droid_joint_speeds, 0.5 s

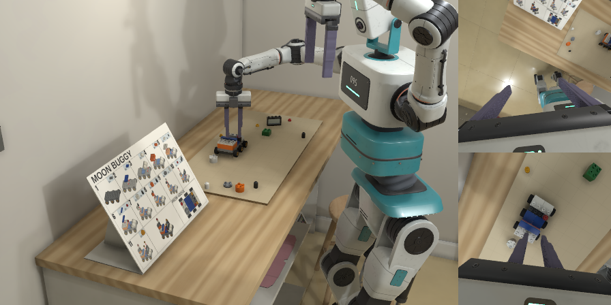R joints 70 73 -75 100 -96 87 -53, 431 -419 99, 0 0 -100, -98 19 0, 34. L joints 162 30 -118 85 148 -110 50, 330 174 530, 0 0 -100, 0 -100 0, 128. Torso joints 383. Base. Camera 818 1492 923, -17 -89 -42, -98 19 0

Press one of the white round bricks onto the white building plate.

[0.14, -0.56, -0.11, -0.61, -0.06, 0.01, -1.23, 0.65, 0.00, 0.00, 0.00, 0.00, 0.00, 0.00, 0.00, 0.00, -0.002, 0.000, 0.000, 0.000]
